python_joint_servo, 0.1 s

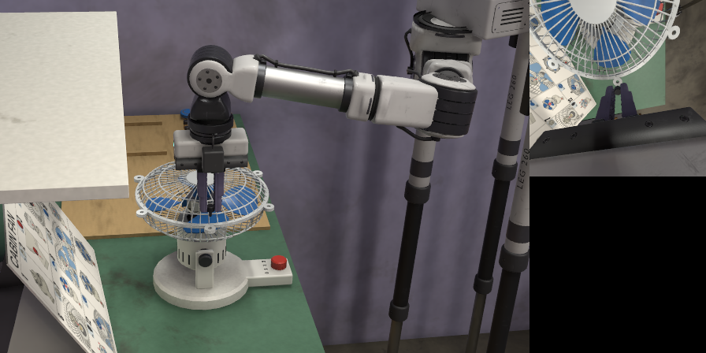R joints -54 101 84 84 -101 -98 80, 794 111 237, -1 -1 -100, -93 36 1, 12. Torso joints 652. Base. Camera 1358 1205 930, -46 -76 -46, -87 50 4
arm.servo_j([-0.949, 1.771, 1.460, 1.465, -1.771, -1.707, 1.396])
arm.gripper.move(0.012)
torso.move(0.652)
base.move(0.000, 0.000, 0.000)

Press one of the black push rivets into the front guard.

arm.servo_j([-0.952, 1.761, 1.467, 1.473, -1.758, -1.697, 1.394])
arm.gripper.move(0.000)
